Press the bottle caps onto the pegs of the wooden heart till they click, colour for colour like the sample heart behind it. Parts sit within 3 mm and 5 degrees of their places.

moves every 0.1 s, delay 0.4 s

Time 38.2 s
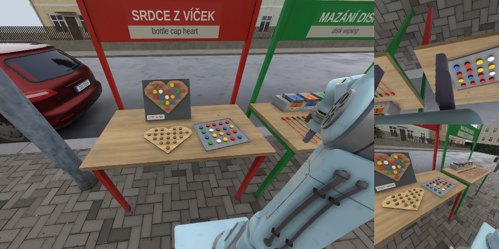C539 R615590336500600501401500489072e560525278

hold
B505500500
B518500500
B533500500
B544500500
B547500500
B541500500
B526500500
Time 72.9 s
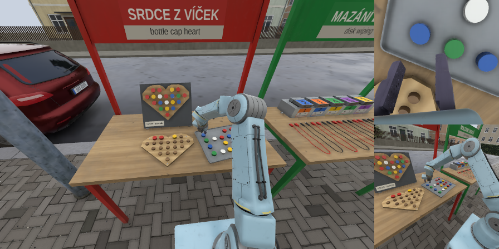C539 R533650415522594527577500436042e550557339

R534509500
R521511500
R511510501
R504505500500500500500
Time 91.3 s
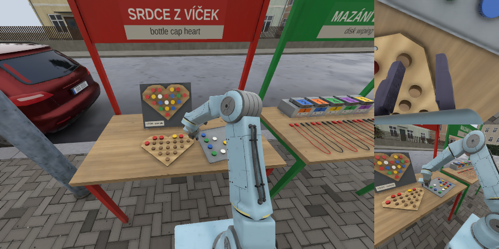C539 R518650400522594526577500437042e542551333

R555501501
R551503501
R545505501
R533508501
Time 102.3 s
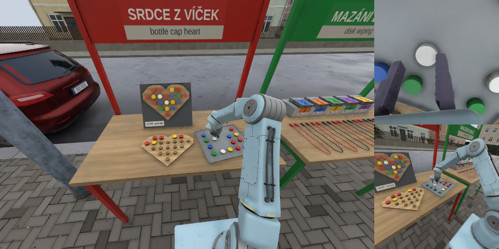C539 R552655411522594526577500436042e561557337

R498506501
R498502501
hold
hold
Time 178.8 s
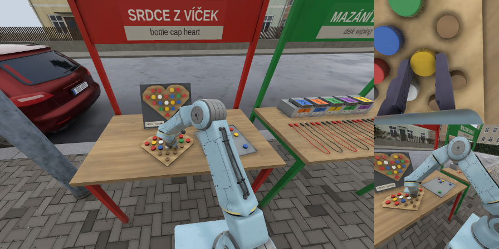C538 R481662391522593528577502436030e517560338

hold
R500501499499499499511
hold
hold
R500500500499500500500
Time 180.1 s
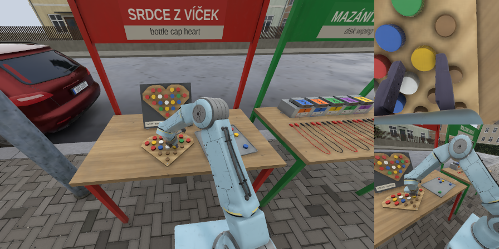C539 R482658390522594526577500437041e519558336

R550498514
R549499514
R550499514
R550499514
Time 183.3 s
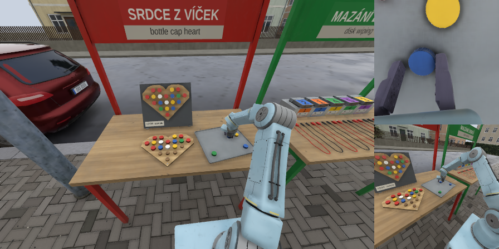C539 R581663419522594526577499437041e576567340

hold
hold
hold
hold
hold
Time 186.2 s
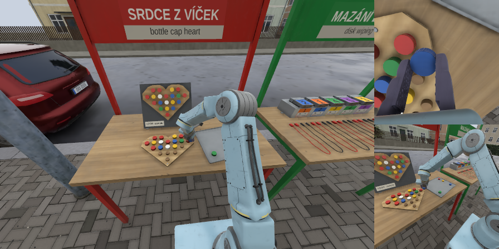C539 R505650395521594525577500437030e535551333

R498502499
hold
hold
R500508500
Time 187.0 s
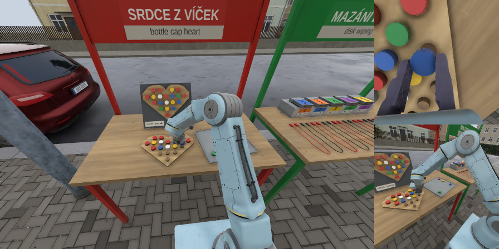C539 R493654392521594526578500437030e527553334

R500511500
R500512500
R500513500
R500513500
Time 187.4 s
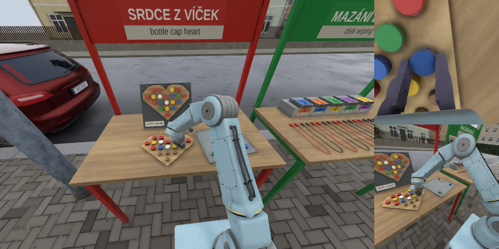C539 R493660392521594526578500437030e525557337

hold
R500507500
R500502500
R500501499
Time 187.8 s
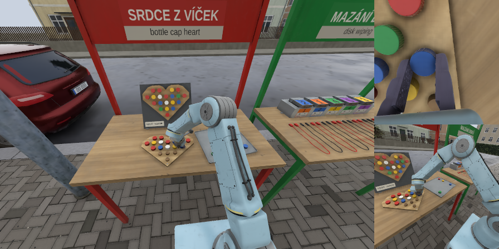C538 R493662393521594527578501437030e524558338

hold
hold
R500501500499500500511
hold
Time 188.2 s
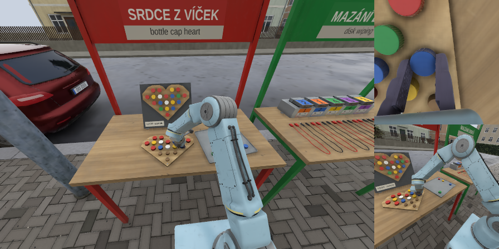C539 R493662392521594527578501437030e525557337

hold
R499500500
R500496499
R501488499
R506481498
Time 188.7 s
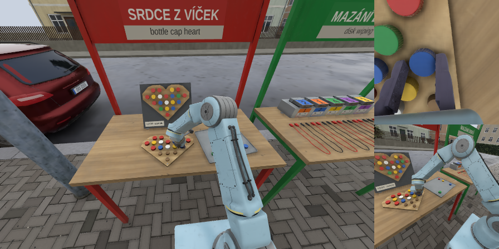C539 R493662392521594526577500437042e525557337

R514480496
R524483493
R535486491
R543490489
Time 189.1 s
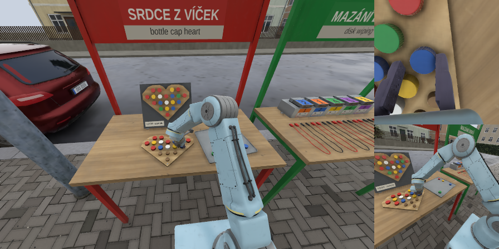C539 R493660392521594526578500437042e526556336

R546494488
R546497488
R546499488e525489487
R547501487e525491487
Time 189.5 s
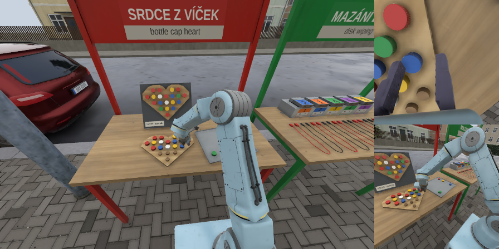C539 R503652389521594526578500437042e533549330

R546503487
R541504489
R538506490
R529509492
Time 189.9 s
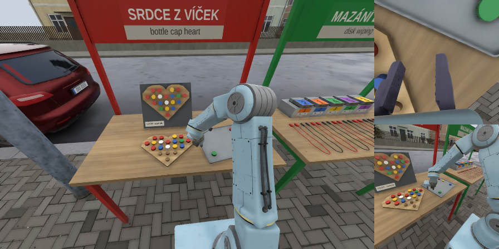C539 R523651384521594526578500437042e543543324

R517510495
R508509498
R504505499
hold
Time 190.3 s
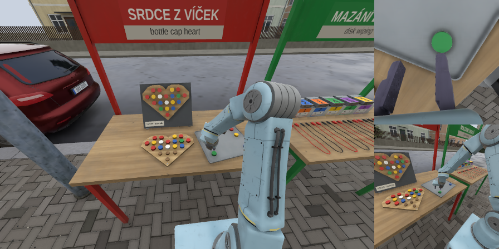C539 R541652379521594527578500437042e551540319

hold
hold
R499509500
R498517500
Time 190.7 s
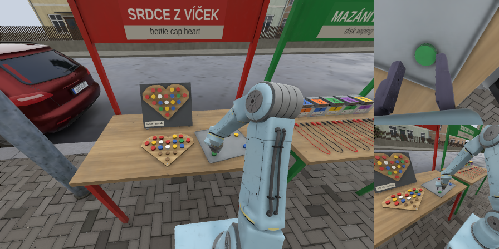C539 R546656378521594526578500437042e553541320

R498518500
R499513500
R499509500
R499506501
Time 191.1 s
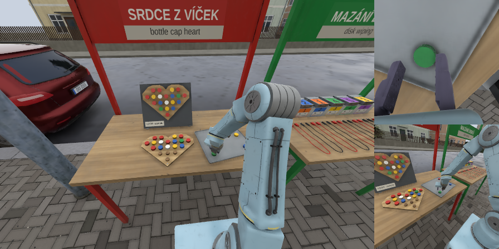C539 R546658378521594526578500437042e552541321

hold
R499500501
hold
hold
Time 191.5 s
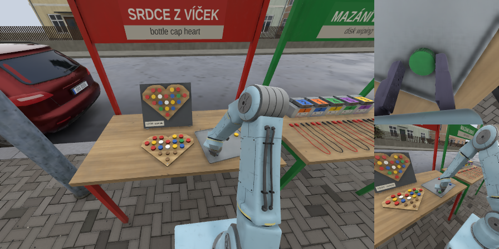C539 R546663378521594526578500437042e550545326

R500500500500500500460
R500500500500500500460
R500500500500500500460
hold
hold
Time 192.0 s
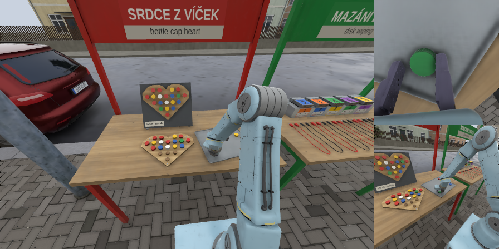C539 R545664378521594526578500437042e550545326

hold
R500499500
R500492500
R498484500
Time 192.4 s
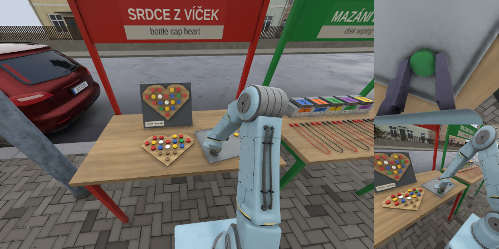C539 R545664378521594526578500437031e550545326

R491479500
R481478500
R466481499
R454485499
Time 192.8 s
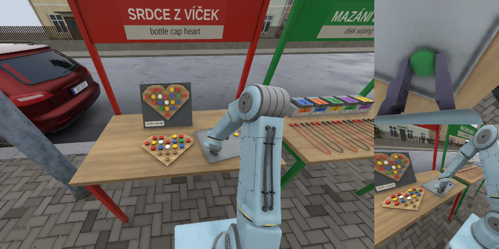C539 R545661378521594526578500437030e550544325

R448490500
R446494500
R445497500
R445499500
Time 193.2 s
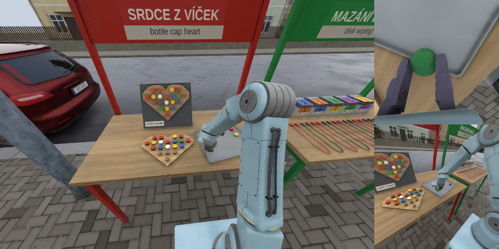C539 R534653378521594527578500437030e548540320

R446500500
R445500499e474512511
R445500499e473514511
R445501500e470515510
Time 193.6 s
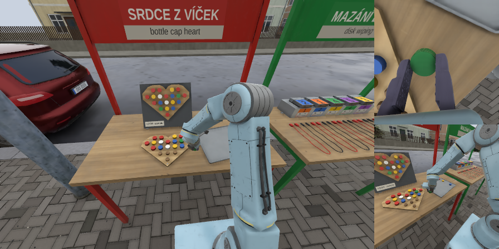C539 R511650378521594526578500437030e537541322

R446501500e469516509
R447501500501500500500
R452503500
R460504499
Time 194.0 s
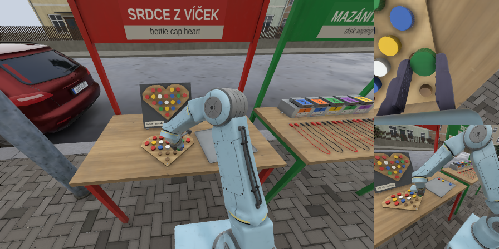C539 R487650377521594526578500437030e526546326

R471507500
R481508500
R492506501
R498502500
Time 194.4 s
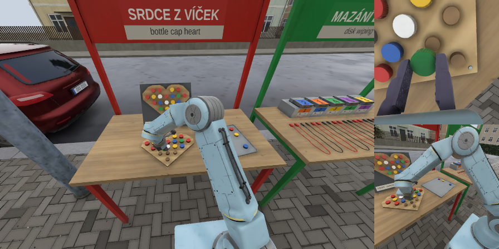C539 R465651377522594526577500437030e512554329

hold
hold
R500508499
R501516498
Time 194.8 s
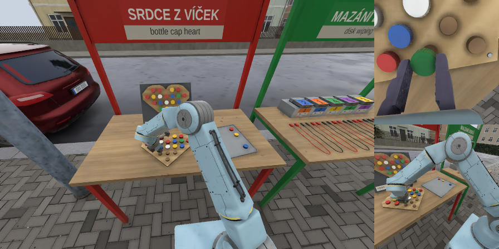C539 R458654377522594526577500437030e506558331

R500517498
R500512499
R500511500
R501512500
R500512500
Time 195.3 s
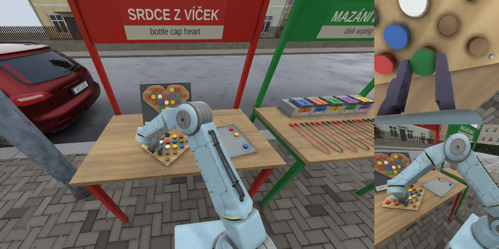C539 R458657376521594526577500437030e505560331

R500513500
R500514500
R500512499
R500507499
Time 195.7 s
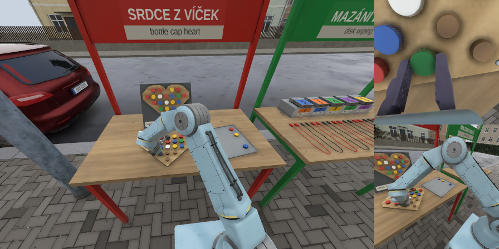C539 R458661376521594527577501437030e503562333

R500501499
R500500499
hold
hold
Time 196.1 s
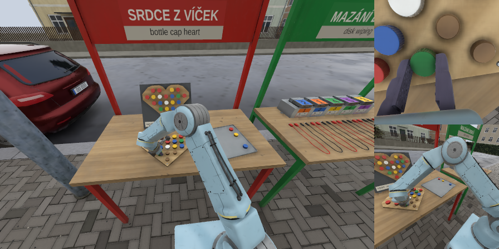C539 R458662377521594528577502436030e503562333

R500500499499499499511
hold
hold
hold
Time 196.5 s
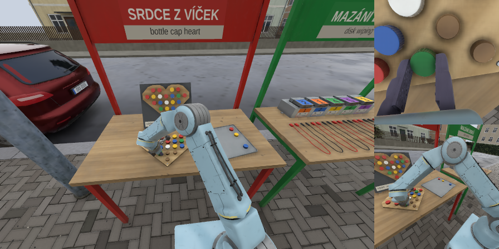C539 R458662376521594527577501437030e503562333

R500496500
R501488499
R507481500
R516479504
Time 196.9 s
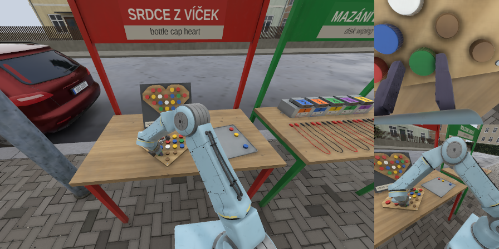C539 R458662376522594527578500437042e503562333

R528483509e524487499
R539488513
R549492517
R550496517499501500500
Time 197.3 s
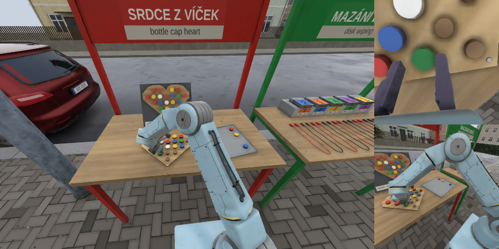C539 R460656376522594527578500437042e505559331

R551498517
R552499517
R552499517
R551500518
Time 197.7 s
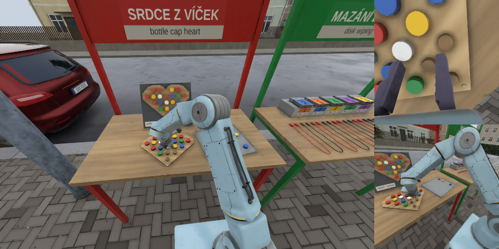C539 R478651382522594527578500437042e517553330

R551500517
R552499517
R550499517
R551500518e532502503
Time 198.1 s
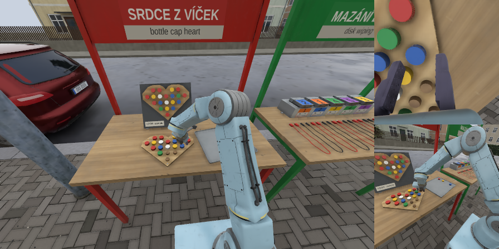C539 R500650390522594526577500437042e530550331

R551501518
R551500517
R551500517
R552500518
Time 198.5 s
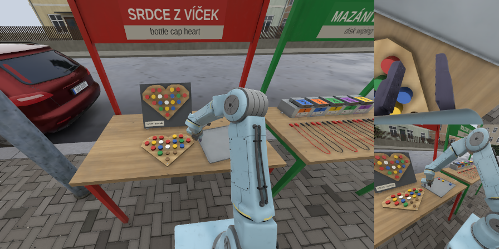C539 R523650398522594526577500437042e542549331

R551501517
R550501517500500501500
R551501518
R552501518
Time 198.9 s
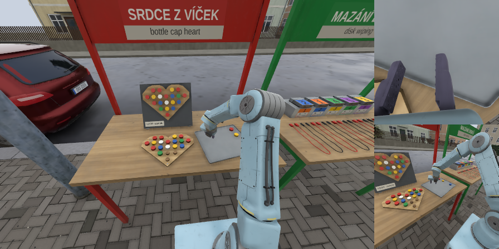C539 R545650406522594526578500437042e555551332

R550501517
R550502517
R546504516
R541505514
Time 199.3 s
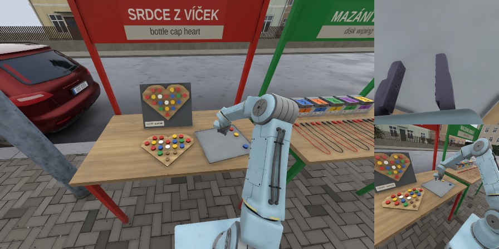C539 R567651413521594526577500437042e567555333

R530508511
R519511507
R509510504
R504505501
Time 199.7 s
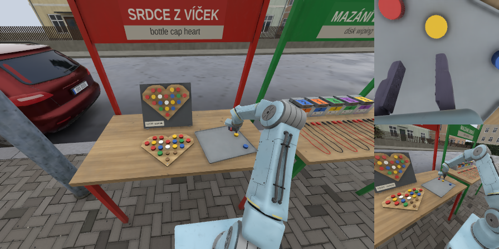C539 R588652421521594526577500437042e579563335

hold
hold
hold
R499508499
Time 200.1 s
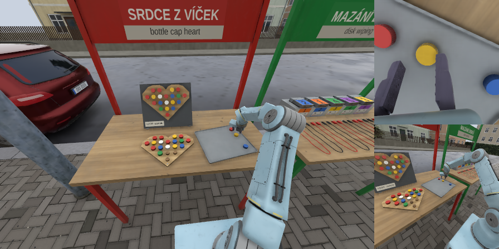C539 R596656423521594526577500437042e584569338

R499515498
R500517499
R500513500
R499510501
R498506501e502505502
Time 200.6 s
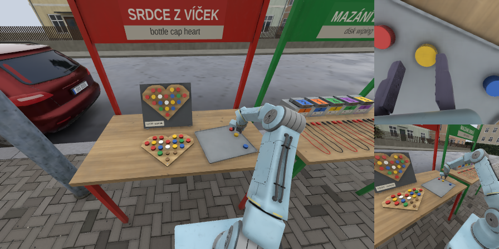C539 R596657423521594527577500437042e584569338

R498502501
hold
R500500500
hold
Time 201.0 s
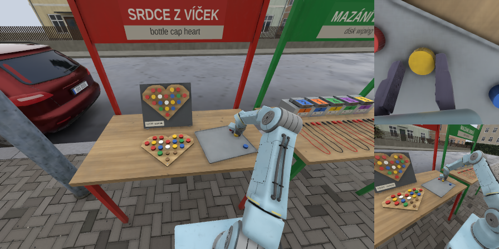C539 R596663423521594526577500436042e584572340

R500500500500500500460
R500500500500500500460
R500500500500500500460
hold
hold
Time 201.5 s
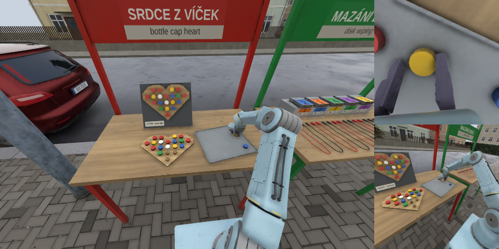C539 R595663423521594527577500437042e584572340

hold
R500499500
R500492500
R499484500
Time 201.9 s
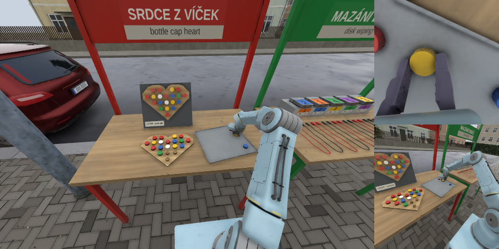C539 R595663423521594527577500437031e584572340

R492478497
R481478493
R467482488
R457487484
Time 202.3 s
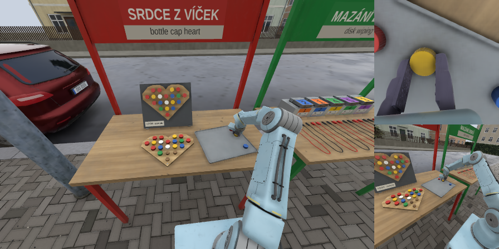C539 R595662423521594527577500437030e584572339

R452492483
R451495482
R450497482
R449498481
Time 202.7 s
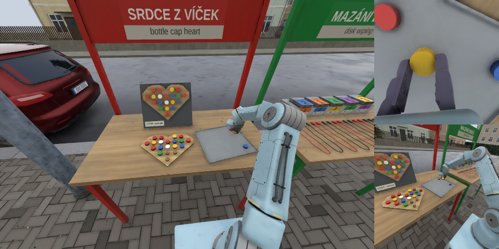C539 R587653420521594527577501437030e579564336

R450499482e475488496
R449499482e475490497
R449499482e473491497
R450499482e472493497
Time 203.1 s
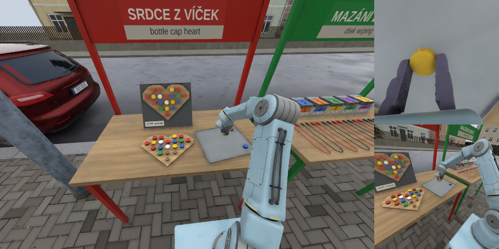C539 R566651412521594527577500437030e567555333

R450500482e472494497
R449500482e472495498
R450500482e473497498
R449500482e472499498
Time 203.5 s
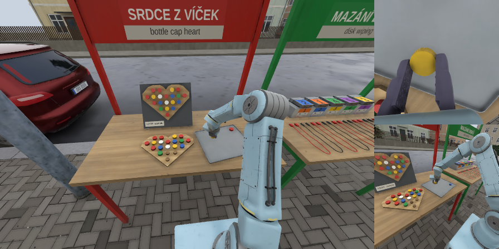C539 R544650404521594527578500437030e556550332

R450500482e472500498
R450500482e472501499
R449500482e472502500
R448501482e471504500
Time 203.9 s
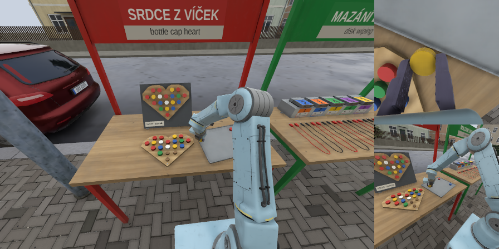C539 R521650396521594526577500437030e544548330

R450501482e471506499
R450501482e471507499
R456502484e473507500
R463504487e476508501
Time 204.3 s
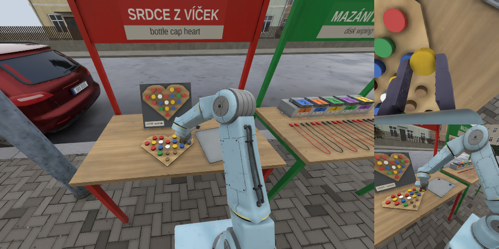C539 R499650388521594526577500437030e531549330

R473507490e482508502
R483508494501500500500e488507502
R492506497
hold
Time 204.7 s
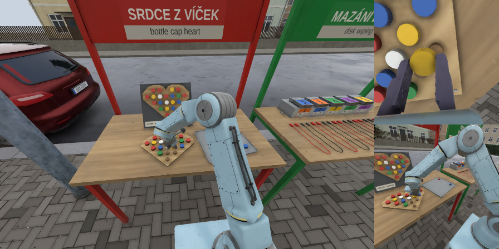C539 R479651380521594526577500437030e519551329

hold
hold
R501508501
R501516502
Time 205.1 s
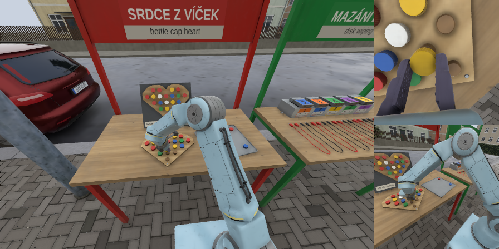C539 R470654377521594526577500437030e513554330

R500517502
R500513500
R500511500
R500511500
